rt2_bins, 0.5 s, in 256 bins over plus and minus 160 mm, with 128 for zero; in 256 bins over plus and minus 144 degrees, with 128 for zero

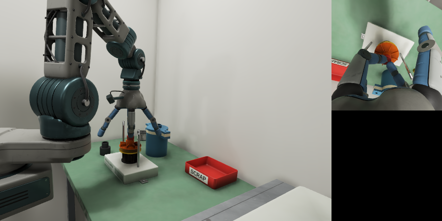R 448 -37 139, 0 0 -100, 62 79 1, 6, tips 0 -13 152, 103 0 153, 0 12 152, -102 0 154. Base. Camera -60 -621 375, 75 63 -19, 65 -76 5

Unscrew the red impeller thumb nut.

0 128 128 128 128 128 93 185 128 111 135 138 128 120 128 151 139 118 128 121 128 128 128
